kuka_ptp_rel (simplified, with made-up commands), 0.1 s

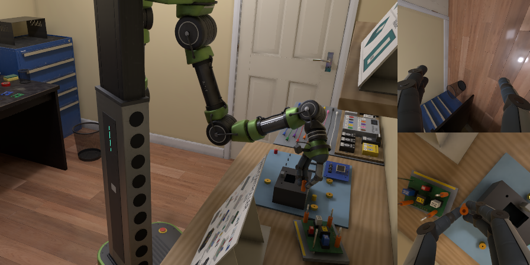R joints 64 14 105 -35 -89 -154, 204 -690 981, -24 -1 -97, 24 97 -7, 2, tips 0 -11 145, 12 12 147, -12 5 145. L joints 81 -1 88 0 -83 -46, 217 647 767, 54 41 -74, -62 -40 -67, 126, tips 0 75 145, 12 -74 147, -12 -74 147. Torso joints 672. Base. Camera -723 -1295 1620, 56 72 -41, 80 -60 3

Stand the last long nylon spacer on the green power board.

R: PTP_REL {A1 2.41, A2 2.08, A3 -2.66, A4 1.05, A5 1.24, A6 -1.07}
R: GRIP(0.0)
